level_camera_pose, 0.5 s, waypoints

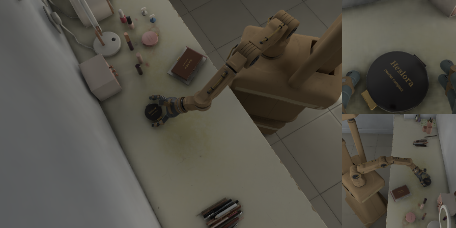R -141 965 303, -83 56 2, -4 -10 99, 94, tips 0 -54 123, 10 54 124, -10 54 124. Camera 982, -7 95 29, 100 8 0
R465741326417556502496490599094t500500500i500500500m500500500

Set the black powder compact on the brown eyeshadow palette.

R465741326417556502496490599079t500509499i500490499m500490499
